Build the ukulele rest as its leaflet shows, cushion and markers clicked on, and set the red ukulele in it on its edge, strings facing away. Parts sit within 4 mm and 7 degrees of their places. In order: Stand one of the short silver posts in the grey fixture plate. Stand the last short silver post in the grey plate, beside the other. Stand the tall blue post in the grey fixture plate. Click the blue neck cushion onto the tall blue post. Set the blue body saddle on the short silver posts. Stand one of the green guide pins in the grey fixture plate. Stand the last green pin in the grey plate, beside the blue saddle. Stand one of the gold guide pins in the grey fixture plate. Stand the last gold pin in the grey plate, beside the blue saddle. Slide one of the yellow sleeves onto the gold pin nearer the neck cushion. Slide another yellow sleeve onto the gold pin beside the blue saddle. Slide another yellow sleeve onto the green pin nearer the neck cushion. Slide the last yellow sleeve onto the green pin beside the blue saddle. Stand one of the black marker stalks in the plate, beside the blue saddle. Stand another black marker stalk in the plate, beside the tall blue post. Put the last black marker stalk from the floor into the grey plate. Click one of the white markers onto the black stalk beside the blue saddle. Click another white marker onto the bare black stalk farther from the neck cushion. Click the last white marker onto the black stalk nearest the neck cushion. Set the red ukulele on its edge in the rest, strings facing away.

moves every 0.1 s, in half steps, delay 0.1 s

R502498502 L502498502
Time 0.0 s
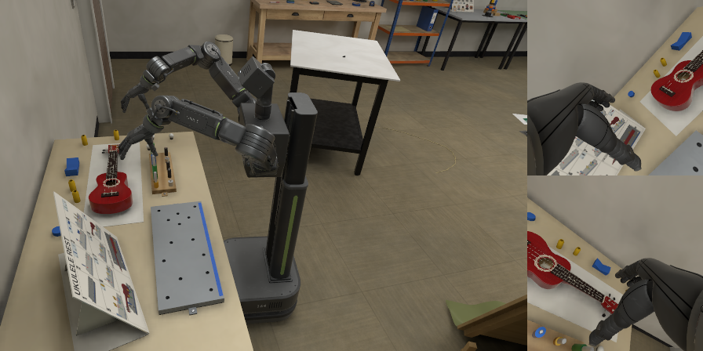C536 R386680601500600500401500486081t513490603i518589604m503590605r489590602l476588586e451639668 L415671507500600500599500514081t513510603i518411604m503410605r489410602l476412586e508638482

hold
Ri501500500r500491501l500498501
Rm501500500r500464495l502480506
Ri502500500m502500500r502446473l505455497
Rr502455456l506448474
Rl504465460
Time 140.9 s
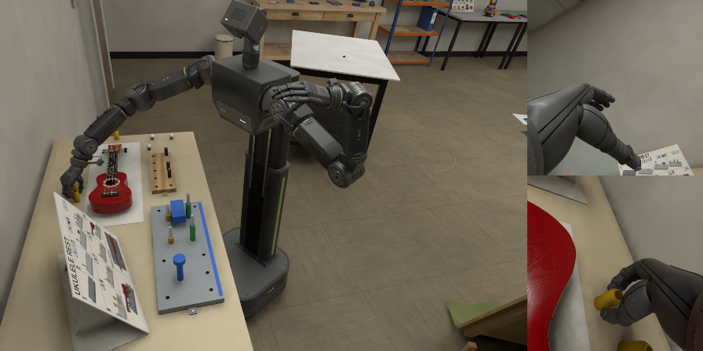C536 R336746539500600500451500413024t512520604i520556606m506557605r491534555l482533550e389670613 L523602479415553503549575545081t513510603i518411604m503410605r489410602l476412586e585668502

Rt500504500i500494500m500495500
Rt500501500i500498500m500495500
Ri500498499m500499500
Rt501509498i499495498m499497498r500500499l501500499
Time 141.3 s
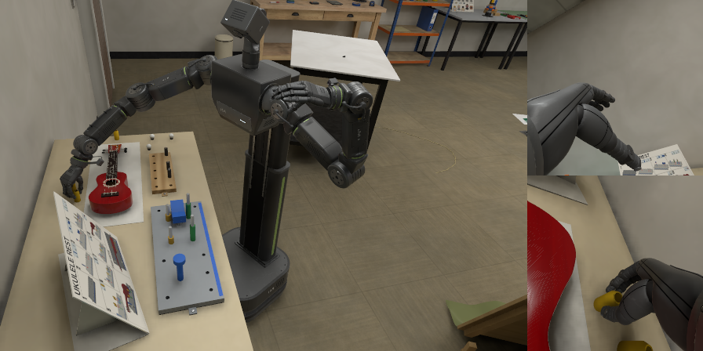C536 R336746539500600500451500413019t512521605i520553606m506553606r491534555l482533550e389670613 L523602479415553503549575545081t513510603i518411604m503410605r489410602l476412586e585668502

Rt502517495i498491497m499494497r500500497l500500498
R502494502l501500498
R502476502l501500498
R502454500i499491497m500493497r500500498l501500498
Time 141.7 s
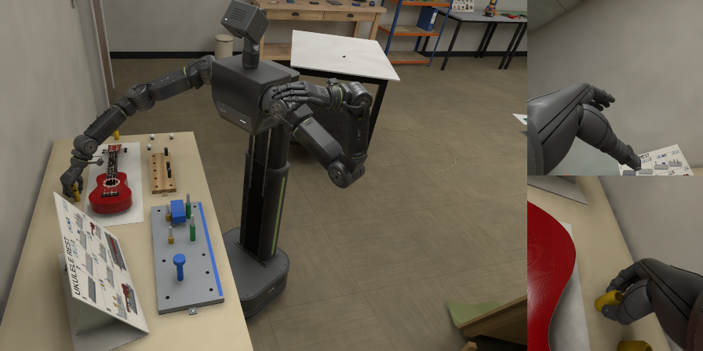C536 R336745539500600500451500413016t513524604i520552605m505553605r491534553l482533548e388670613 L523602479415553503549575545081t513510603i518411604m503410605r489410602l476412586e585668502

R504432499t501514496r500500498
R513418495500498500500t501515496i499490497r500500498l500500498
R538414484500492500500t501518495i498490497m500492497r500500498l500500498e481450531
R564420471500486498500t501520493i498489496m500491496r500500498e485452523
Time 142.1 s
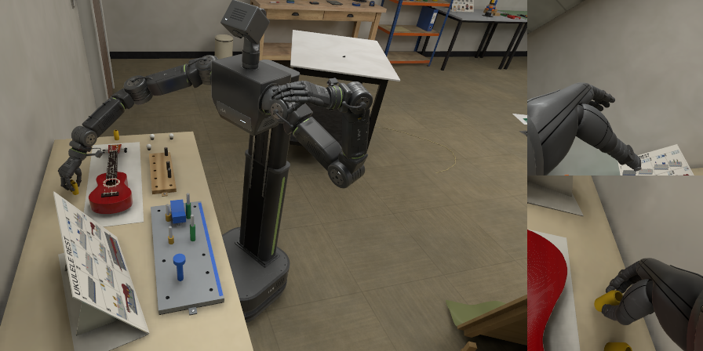C536 R337734539499600500452500413015t513524604i520551605m505552605r492534551l482533546e386665617 L523602479415553503549575545081t513510603i518411604m503410605r489410602l476412586e585668502

R586430459500480498500r500500498l500500498e489462514
R600442452500478498500m499491496r500501498l500501498e493472503
R608452445500476498500e497480493
R612460444498476498500e498486481
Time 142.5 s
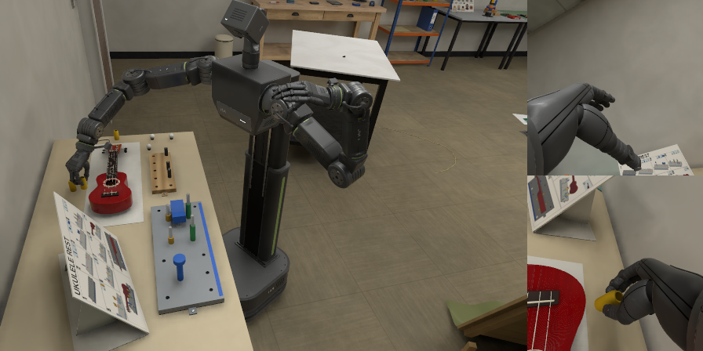C536 R352722531499600500462500408014t512525604i521551605m506552605r492534548l482534543e383657621 L523602479415553503549575545081t513510603i518411604m503410605r489410602l476412586e585668502

R615466443498476498500
R615472443500476500500t503518494r500501499l500501500
R615474443500474500500
R615476443500474500500
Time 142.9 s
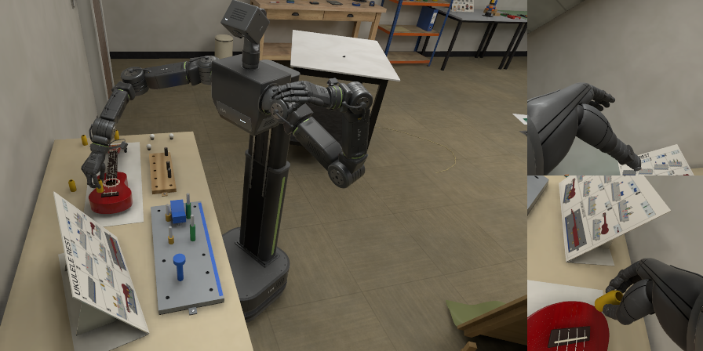C536 R372716521499600500475500403014t512525604i521551605m505552605r492535548l482535543e383655617 L523602479415553503549575545081t513510603i518411604m503410605r489410602l476412586e585668502

R615480443500474498500e510498445
R615482443498476498500e511494439
R614486445500476498500e516498436
R614488445500476500500e520504433
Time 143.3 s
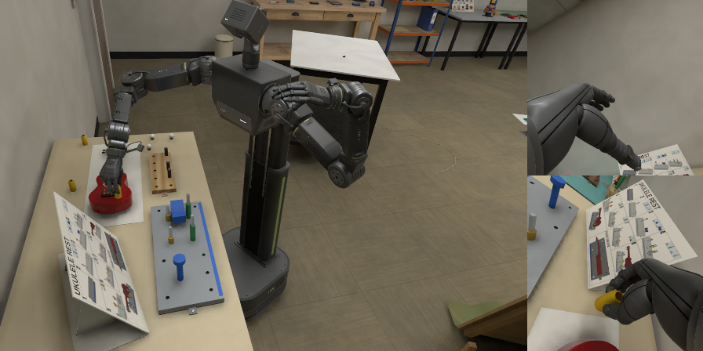C536 R392713510500600500491500400014t512525604i521551605m505552605r492535547l482535543e385655608 L523602479415553503549575545081t513510603i518411604m503410605r489410602l476412586e585668502

R615488443500474500500e525506430
R615492443498474500500e530506427
R615494443498474500500e534504426
R614498445498476498500
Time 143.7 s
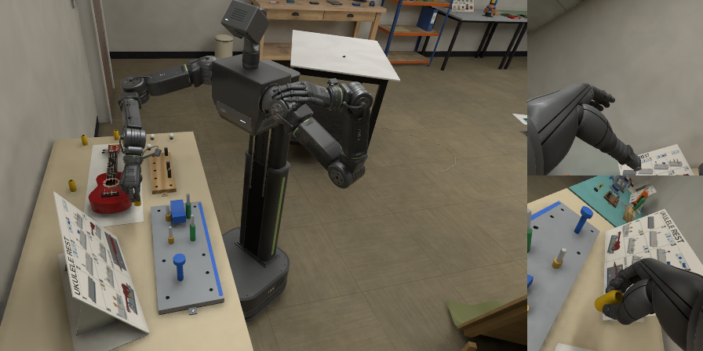C536 R412712500500600500506500400014t512525604i521551605m505552605r492535547l482535543e389655596 L523602479415553503549575545081t513510603i518411604m503410605r489410602l476412586e585668502

R612504446500476498500
R607508449500478500500
R591514456498480500500
R573518464498484500500
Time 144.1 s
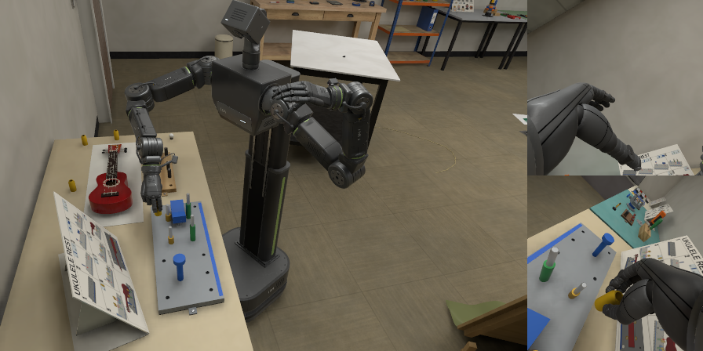C536 R432713490500600501521501402014t512525604i521551605m505552605r492535547l482535543e397657582 L523602479415553503549575545081t513510603i518411604m503410605r489410602l476412586e585668502

R548522477498490500500
R527524489498494500500
R511518498
hold
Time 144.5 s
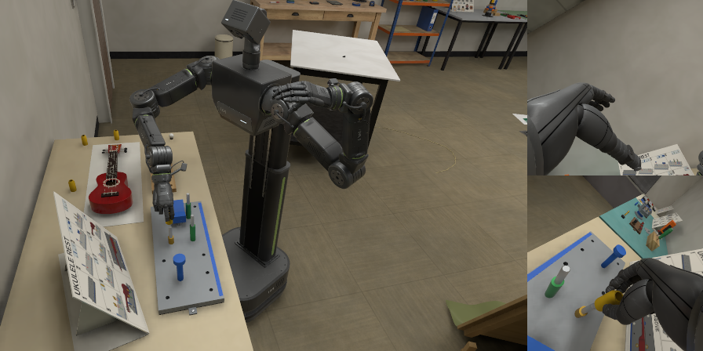C536 R440717485500600500527500404014t512525604i521551605m505552605r492535547l482535543e403660576 L523602479415553503549575545081t513510603i518411604m503410605r489410602l476412586e585668502

R501500504
hold
Rt504519493i497489496r500501499
hold
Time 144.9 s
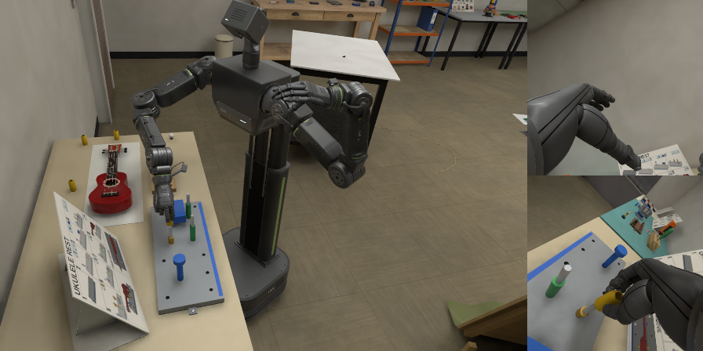C536 R440717486500600500527500404014t512525604i521551605m505552605r492535547l482535543e403661575 L523602479415553503549575545081t513510603i518411604m503410605r489410602l476412586e585668502

hold
R499498504
hold
R499498506t501519494
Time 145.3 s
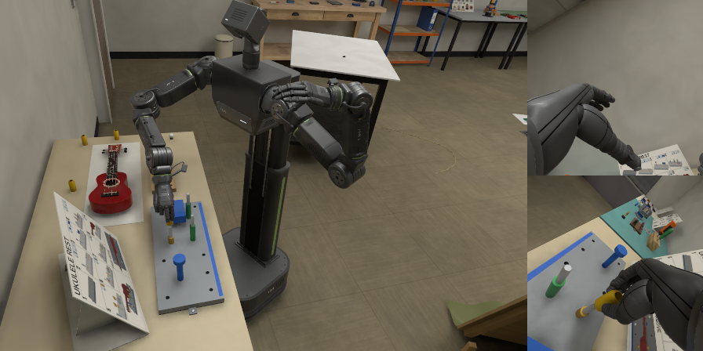C536 R440717486500600500527500404014t514525604i519551605m505552605r492536547l482535543e403661576 L523602479415553503549575545081t513510603i518411604m503410605r489410602l476412586e585668502

R499498504
hold
hold
R500500502
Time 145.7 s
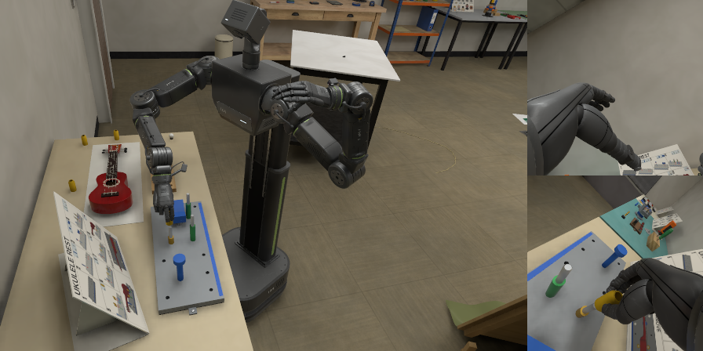C536 R440717486500600500527500404014t513525604i519551605m505552605r492536547l482535543e403661576 L523602479415553503549575545081t513510603i518411604m503410605r489410602l476412586e585668502

R500504502
R500508502502500498500e506498493
R502510502
R502508502502500498500
R502508502
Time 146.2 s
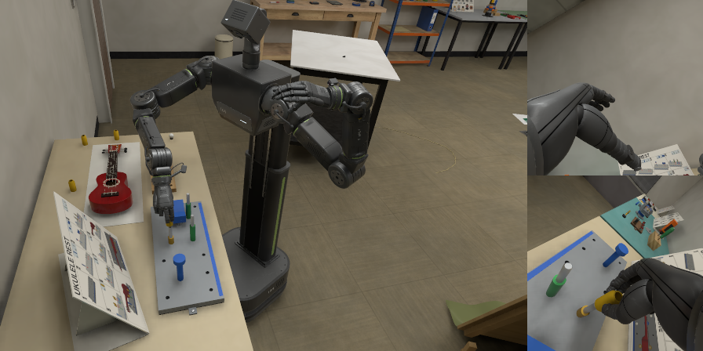C536 R440719486501600501527501404014t513525604i519551605m505552605r492536547l482535543e404661575 L523602479415553503549575545081t513510603i518411604m503410605r489410602l476412586e585668502

R500510502500500498500t501519493m500492497
R500512502
R500512502
R500512502
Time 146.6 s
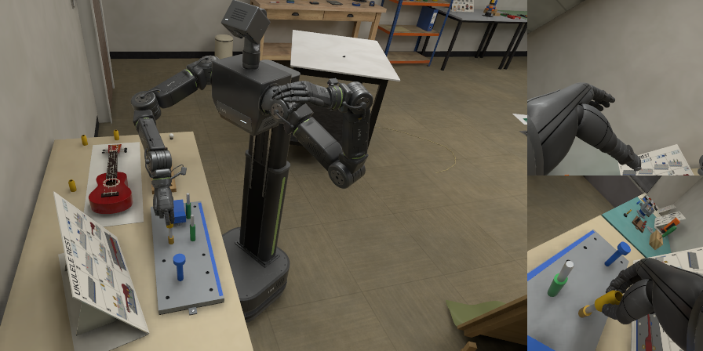C536 R440721485502600502527501404014t512525604i519551605m505552605r492536547l482535543e404662575 L523602479415553503549575545081t513510603i518411604m503410605r489410602l476412586e585668502

R500512502
R499512504
R499512504
R499512504
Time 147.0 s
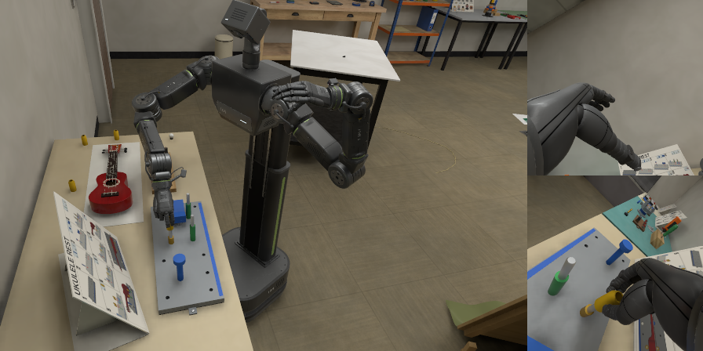C536 R440723485502600502527501404015t512524604i519551605m505552605r492536547l482535543e405663575 L523602479415553503549575545081t513510603i518411604m503410605r489410602l476412586e585668502

R502512502
R502512502
R501512504
R499512504
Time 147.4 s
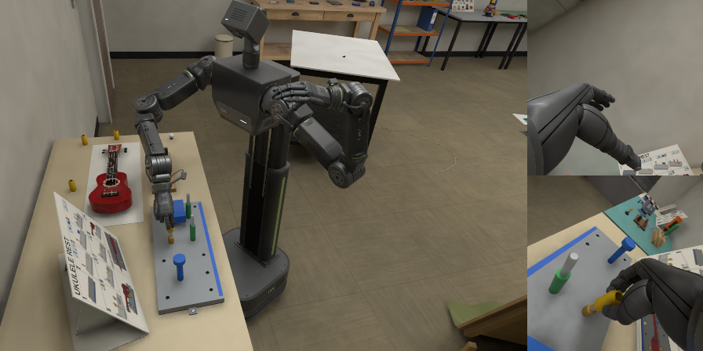C536 R440726485502600502527501404016t512524604i519551605m505553605r492536547l482535543e406665575 L523602479415553503549575545081t513510603i518411604m503410605r489410602l476412586e585668502

R499512504
R500512502
R502512502
R502512502
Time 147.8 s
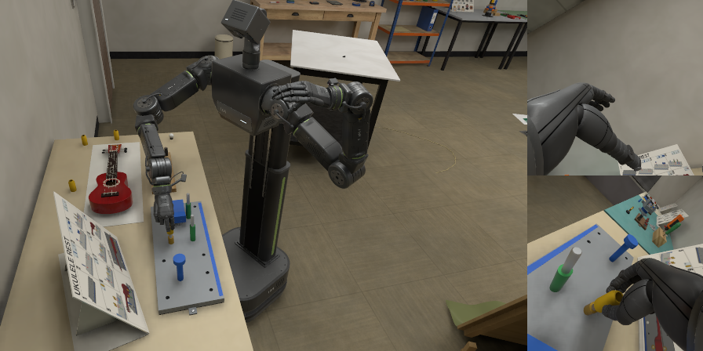C536 R440728485502600502527501404016t512523604i519551606m505553605r492536547l482535543e406666575 L523602479415553503549575545081t513510603i518411604m503410605r489410602l476412586e585668502

R501514504
R499514504
R499512504
R500512502
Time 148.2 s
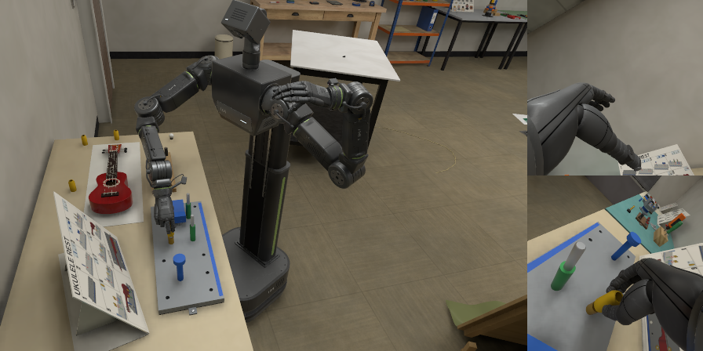C536 R440731485502600502527501404016t512523604i519551606m505553605r492536547l482535543e407667575 L523602479415553503549575545081t513510603i518411604m503410605r489410602l476412586e585668502

R500512502
R500512502
R501510504
hold
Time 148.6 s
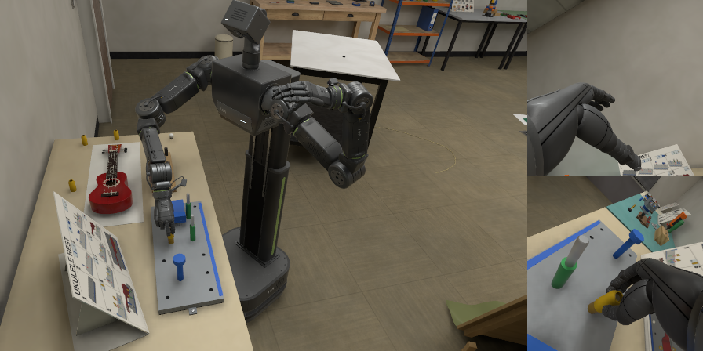C536 R440733485502600502527501404016t512523604i519551606m505553605r492536547l482535543e408669575 L523602479415553503549575545081t513510603i518411604m503410605r489410602l476412586e585668502

hold
R500498502
hold
hold
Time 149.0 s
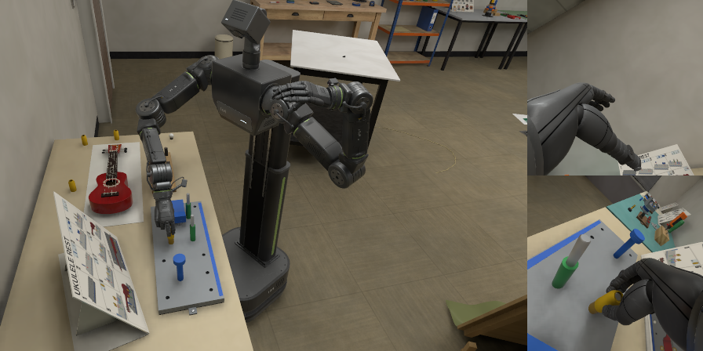C536 R440733485502600502527501404016t512523604i519551605m505553605r492536547l482535543e408669575 L523602479415553503549575545081t513510603i518411604m503410605r489410602l476412586e585668502

hold
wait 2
R499500504t501515495i499492497m500493497
R499498504t500505499i500497499m500498499
Rt500499500i500501500m500501500
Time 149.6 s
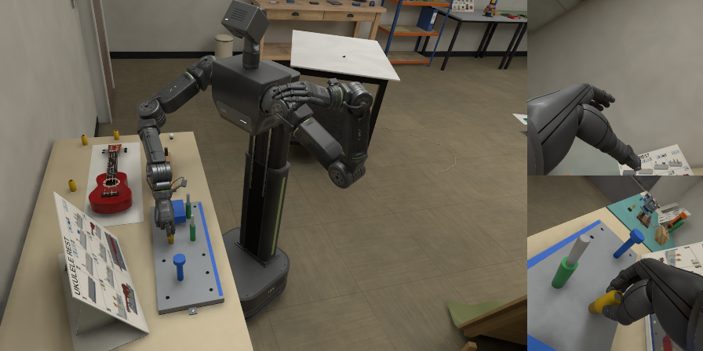C536 R440733485502600502527501404016t512523604i520551605m505553605r492536547l482535543e408669575 L523602479415553503549575545081t513510603i518411604m503410605r489410602l476412586e585668502

Rt500499500m500501500
Rt500499500i499502500m500502500
Rt500498500i499502500m500502500
Rt500495500i500507500m500506500r500499501l500499501
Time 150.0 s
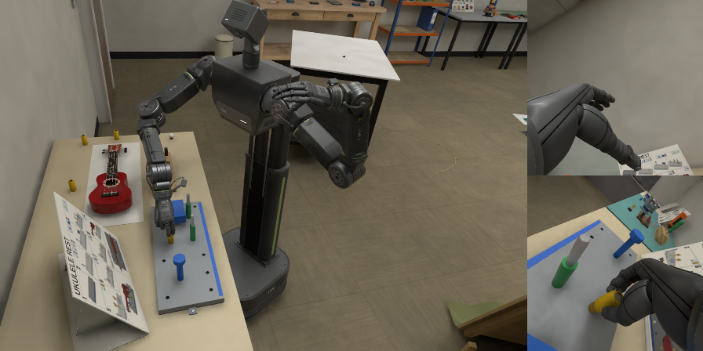C536 R440733485502600502527501404021t511521604i519554606m505555605r492536547l482535543e408669575 L523602479415553503549575545081t513510603i518411604m503410605r489410602l476412586e585668502

Rt501491500i500512500m500510500l500500502
Rt501494500i501510500r500499504l500499503
Ri500505500m500505500r500499503l501498505
Rr500499506
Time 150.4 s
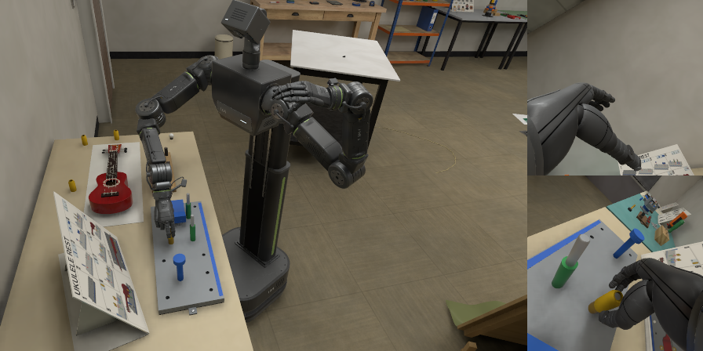C536 R440733485502600502527501404038t512514604i520564606m505564605r492535549l481535545e408669575 L523602479415553503549575545081t513510603i518411604m503410605r489410602l476412586e585668502

Rl500500502
Rr500499504l500500501
Rr500500502l500500501
R500496502
hold
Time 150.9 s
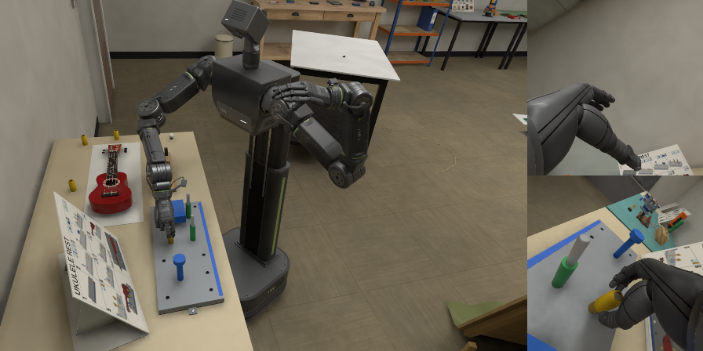C536 R440733485502600502527501404038t512514604i519564606m505565605r492534555l482533549e408669575 L523602479415553503549575545081t513510603i518411604m503410605r489410602l476412586e585668502

R501492504l500500501
R501476504
R499456504
R492446507500502500500
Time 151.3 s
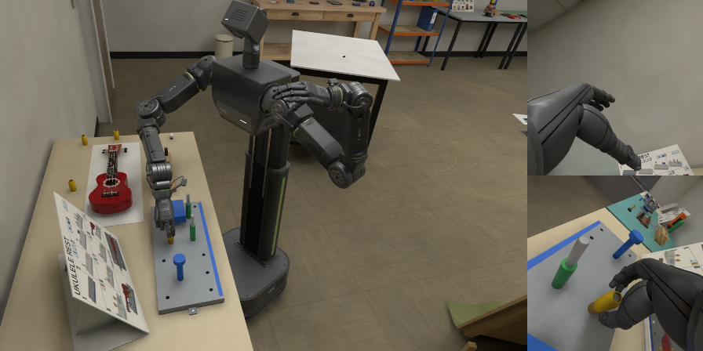C536 R440732485502600502527501404038t512514604i519564606m505565605r492534555l482533550e407668575 L523602479415553503549575545081t513510603i518411604m503410605r489410602l476412586e585668502

R483446515500504500500
R456456532500510500500
R428464548500516500500
R405474562500522500500e443478567
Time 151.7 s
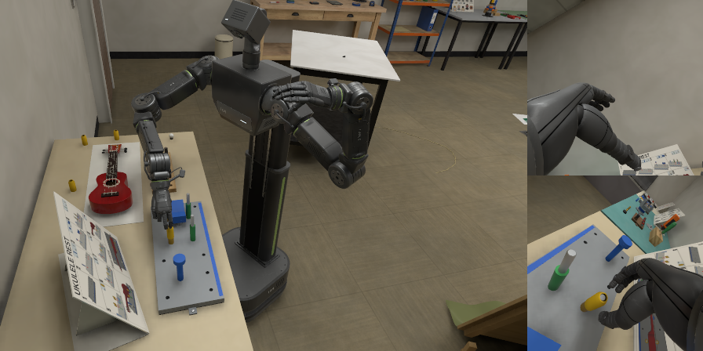C536 R437723487502600501524501403038t512514604i519564606m505565605r492534555l482533550e403664578 L523602479415553503549575545081t513510603i518411604m503410605r489410602l476412586e585668502

R393482569500524500500
R388488572500524500500
R388492572500526500500
R388494572502526500500
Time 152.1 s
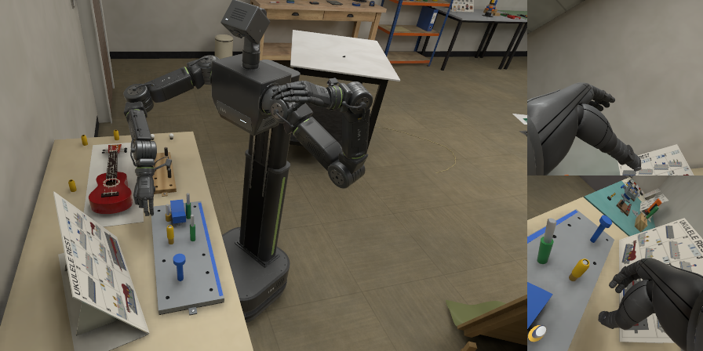C536 R419719498502600501511500401038t512514604i519564606m505565605r492534555l482533550e393661591 L523602479415553503549575545081t513510603i518411604m503410605r489410602l476412586e585668502

R388498572502526500500e467484577
R388500572500526500500
R388500572500526502500
R388502574500526502500
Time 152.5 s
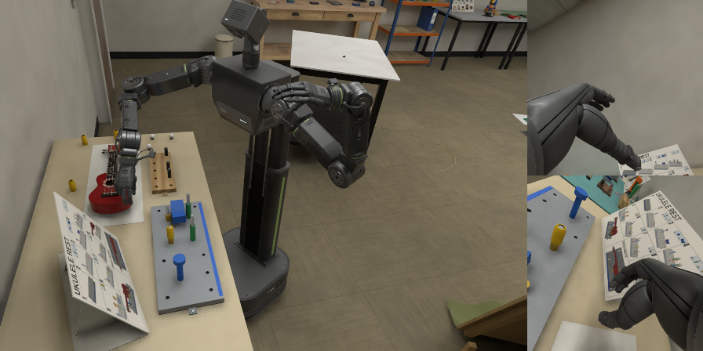C536 R400719510502600500495501400038t512514604i519564606m505565605r492534555l482533550e386659606 L523602479415553503549575545081t513510603i518411604m503410605r489410602l476412586e585668502

R388504574502524502500
R388506572500526500500
R388508572500526500500
R388510572500526502500e495490550
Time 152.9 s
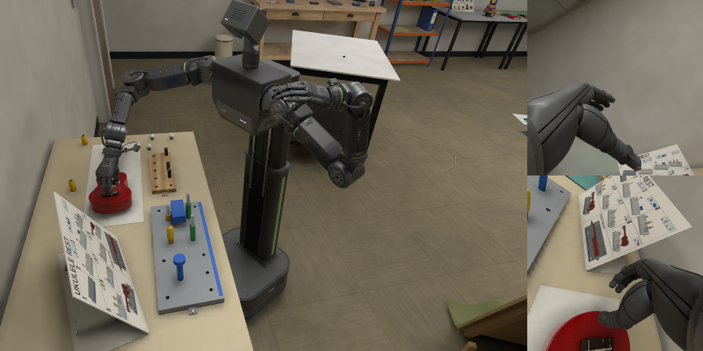C536 R380720523501600500479500402038t512514604i519564606m505565605r492534555l482533550e384658618 L523602479415553503549575545081t513510603i518411604m503410605r489410602l476412586e585668502

R388512572502526502500e497490542
R388512572502526502500e499492535
R388516572500526500500e500498529
R391518571500526502500
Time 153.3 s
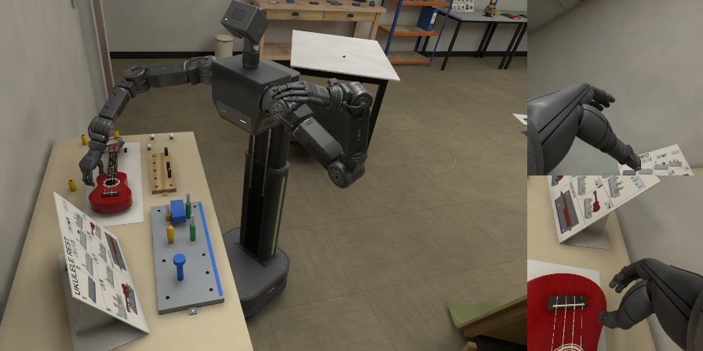C536 R360722535501600500464501407038t512514604i519564606m505565605r492534555l482533550e383657627 L523602479415553503549575545081t513510603i518411604m503410605r489410602l476412586e585668502

R391522571500526502500
R393526569500524502500
R400532565500522502500
R416538556502520502500
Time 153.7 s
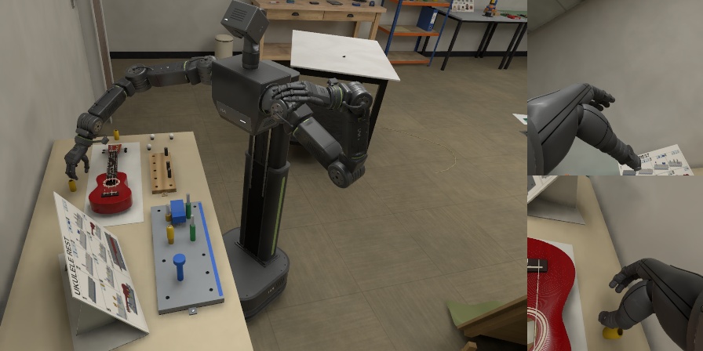C536 R340726547501600500450500413038t512514604i519564606m505565605r492534555l482533550e383657630 L523602479415553503549575545081t513510603i518411604m503410605r489410602l476412586e585668502

R433538545502516502500
R455538529500512502500
R476532517
R490520508
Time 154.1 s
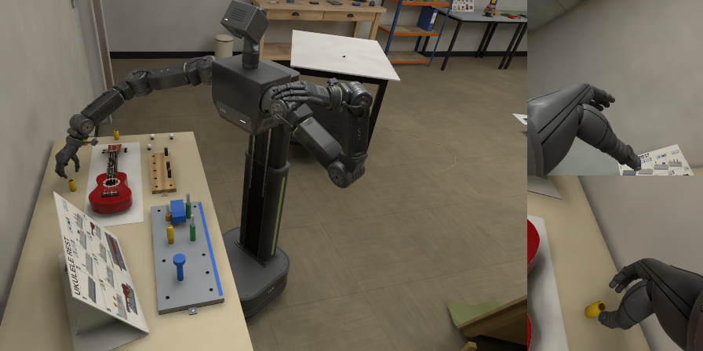C536 R327732555501600500441500419038t512514604i519564606m505565605r492534555l482533550e384662628 L523602479415553503549575545081t513510603i518411604m503410605r489410602l476412586e585668502

hold
hold
R502500500
hold
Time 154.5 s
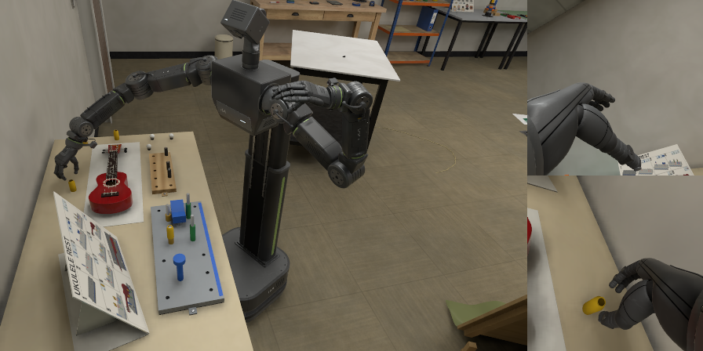C536 R325735556500600500440500420038t512514604i519564606m505565605r492534555l482533550e385663627 L523602479415553503549575545081t513510603i518411604m503410605r489410602l476412586e585668502

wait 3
R502498500
hold
hold
R502514500
R504528501
R504542501
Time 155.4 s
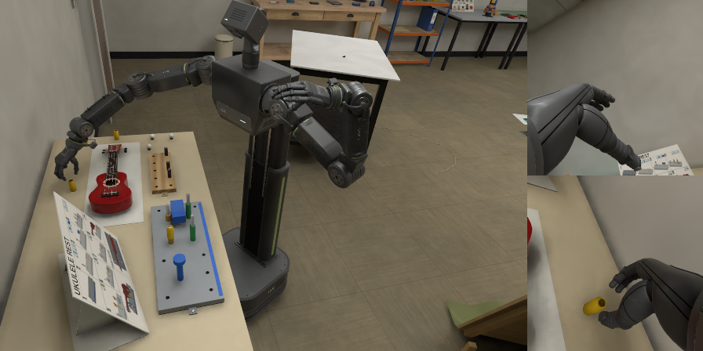C536 R325736556500600500440500420038t512514604i519564606m505565605r492534555l482533550e385664626 L523602479415553503549575545081t513510603i518411604m503410605r489410602l476412586e585668502

R503546503502500500500
R502540502
R502530500
R502516502
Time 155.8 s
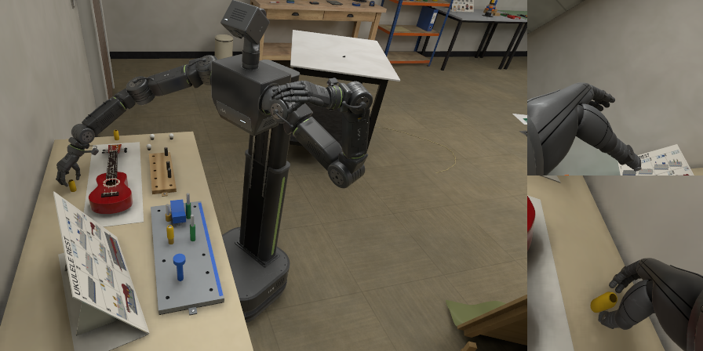C536 R326744556500600500440500420038t512514604i519564606m505565605r492534555l482533550e387668622 L523602479415553503549575545081t513510603i518411604m503410605r489410602l476412586e585668502

hold
R502502502
hold
hold
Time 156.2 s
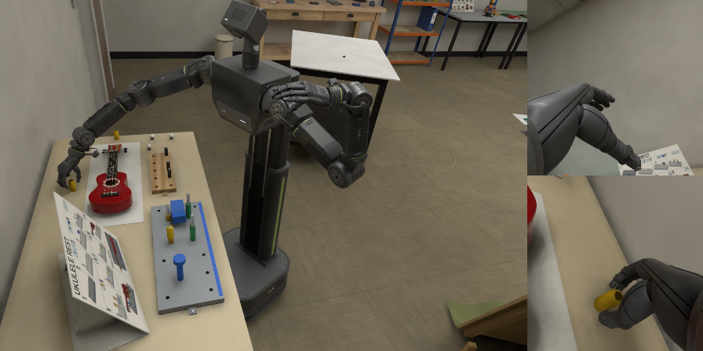C536 R326746556500600501440500420038t512514604i519564606m505565605r492534555l482533550e387670621 L523602479415553503549575545081t513510603i518411604m503410605r489410602l476412586e585668502

Rt500503500i500496500m500497500
Rt500505500i500494500m500495500
Ri500494500m500495500
Rt500504500i500494500m500495500
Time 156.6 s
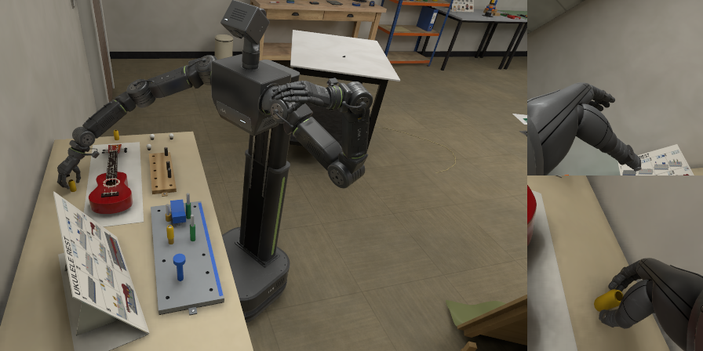C536 R326746556500600501440500420032t512517604i519560606m505561605r492534555l482533550e387670621 L523602479415553503549575545081t513510603i518411604m503410605r489410602l476412586e585668502

Rt500504500i500494500m500495500
Rt500504500i500493500m500495500
Rt500504500i500493500m500495500
Rt500504500i500493499m500495500
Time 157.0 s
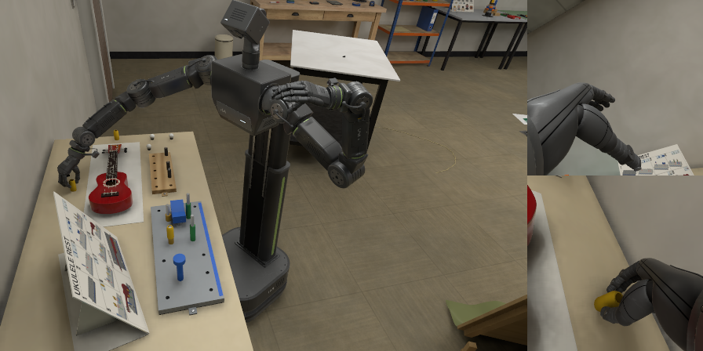C536 R326746556500600501440500420021t512521604i520553606m505555605r492534555l482533550e387670621 L523602479415553503549575545081t513510603i518411604m503410605r489410602l476412586e585668502

Rt500499500i500498499m500495500
Rt500502500i500497499m500499500
Rt501510497i499494498m500497498l501500499
Rt502519495i499491498m500494497r500500497l501500498
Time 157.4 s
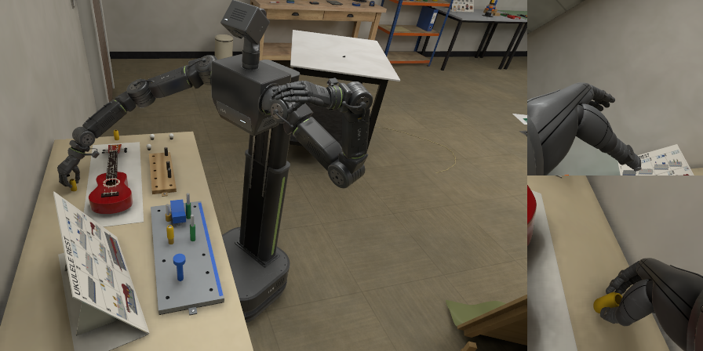C536 R326746556500600501440500420019t512520605i520550606m505552606r492534555l482533550e387670621 L523602479415553503549575545081t513510603i518411604m503410605r489410602l476412586e585668502

R502494502t503524492i498489496m499491495
R504476501t503521493i498488496l500500498e492480509
R509454498t502521493i497487495m499489495r500500498l500500498
R529432490498494500500r500500498
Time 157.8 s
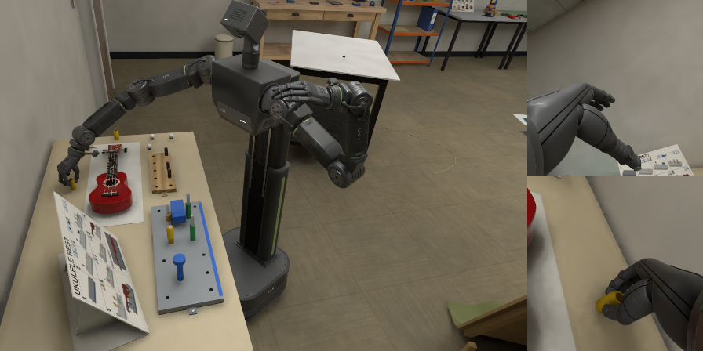C536 R326744556500600501440500420014t513524604i520549606m504552605r492534552l482533548e387669622 L523602479415553503549575545081t513510603i518411604m503410605r489410602l476412586e585668502

R553420483500488500500r500500498l500500498
R578418472500484498500
R595426465500480498500m500491496r500500498l500501498
R607436459498478498500
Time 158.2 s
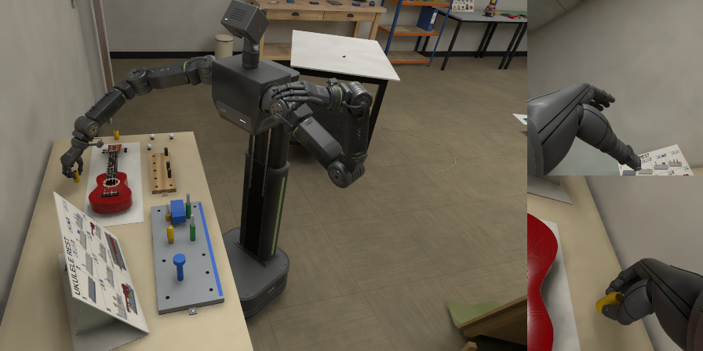C536 R335731552499600501446500416014t512524604i519548605m504551605r492534550l482533546e384660630 L523602480415553503549575545081t513510603i518411604m503410605r489410602l476412586e585668502

R614446457498476498500e496474520
R616454455500474498500r499501498l500501498e496480507
R618460454500474498500e497484497
R620464454500474498500
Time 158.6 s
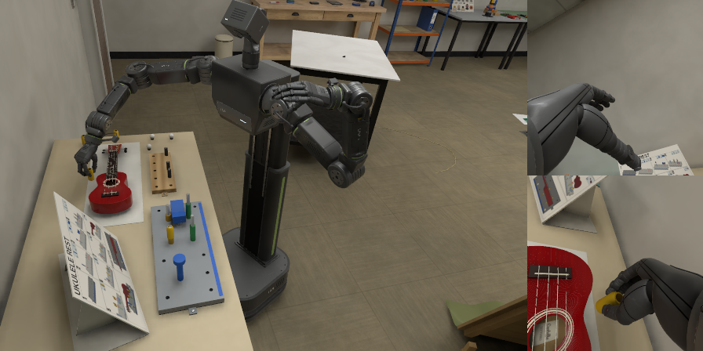C536 R355722544499600501458500409013t512524604i519548605m504551605r492534548l482534544e383655634 L523602479415553503549575545081t513510603i518411604m503410605r489410602l476412586e585668502

R620468454498474498500
R620472454500474498500
R620474454500474500500r500501499
R623478453500474500500
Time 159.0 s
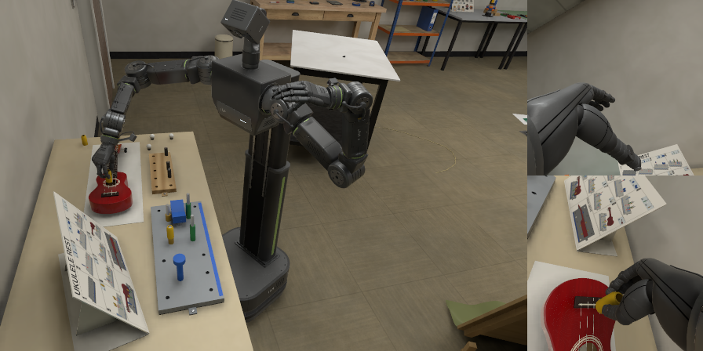C536 R376716536500600501473501404013t512524604i519548605m504551605r491535547l482535543e383654632 L523602479415553503549575545081t513510603i518411604m503410605r489410602l476412586e585668502

R623480453498474498500e498500451
R622484455498474498500
R620486454500474498500
R620490454500474500500
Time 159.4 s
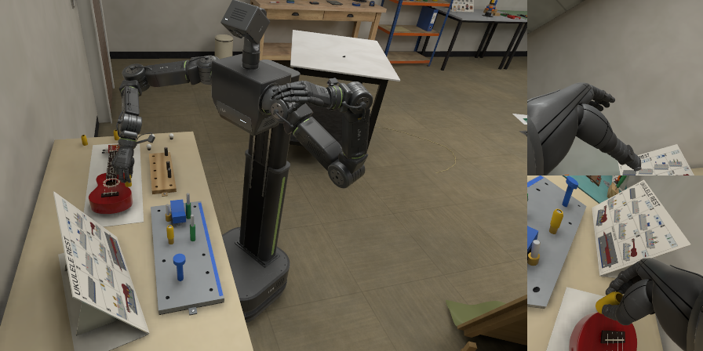C536 R397713528500600500488500401013t512524604i519548605m504551605r491535547l482535543e383655624 L523602479415553503549575545081t513510603i518411604m503410605r489410602l476412586e585668502

R620494454500474500500
R617500458500474500500
R613504459498476498500
R597510466498480498500e520514433
